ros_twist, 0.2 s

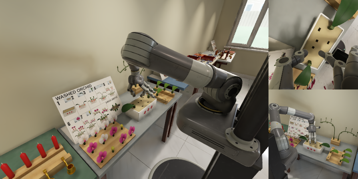R 538 -40 141, -7 -13 -99, -88 -46 12, 34, tips 0 -29 176, 30 122 159, 0 27 178, -30 124 157. Base. Camera 23 621 642, 56 -67 -48, -76 -65 3

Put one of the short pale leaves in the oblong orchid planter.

twist: {linear: {x: 0.075, y: -0.209, z: 0.025}, angular: {x: -0.08, y: 0.00, z: 1.41}}
gripper: {position: 0.034}
thumb: {thumb_x: 0.000, thumb_y: 0.000, thumb_z: 0.000}
index: {index_x: 0.000, index_y: 0.000, index_z: 0.000}
middle: {middle_x: 0.000, middle_y: 0.000, middle_z: 0.000}
ring: {ring_x: 0.000, ring_y: 0.000, ring_z: 0.000}
cmd_vel: {linear: {x: 0.000, y: 0.000}, angular: {z: 0.00}}
